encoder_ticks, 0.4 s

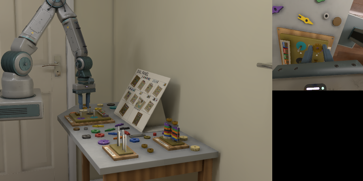R joints -40 33 -39 140 58 24 18, 381 29 100, 0 0 -100, -93 -36 0, 28. Torso joints 563. Base. Camera 123 -1797 513, 28 94 -18, 96 -28 1
1594,2427,1601,3638,2712,2325,2258,28,563,0,0,2048

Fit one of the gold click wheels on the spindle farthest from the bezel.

1569,2439,1659,3655,2786,2286,2256,1,563,0,0,2048
